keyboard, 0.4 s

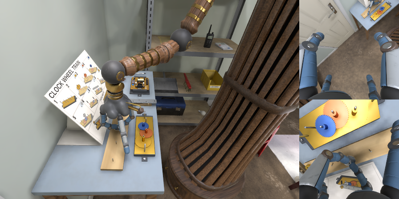R -112 537 473, 0 100 0, -92 0 -38, 7, tips 0 -13 164, 146 0 157, 0 14 164, -141 0 162. L 317 -7 -9, -51 86 -2, -8 -2 100, 195, tips 0 110 179, 110 0 179, 0 -110 179, -110 0 179. Camera 575, 4 61 79, 100 -6 0

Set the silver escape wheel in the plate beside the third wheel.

R> d8 r50 w3 x7 thumb 0 2 -4 index -11 0 9 middle 0 -4 -6 ring 12 0 10
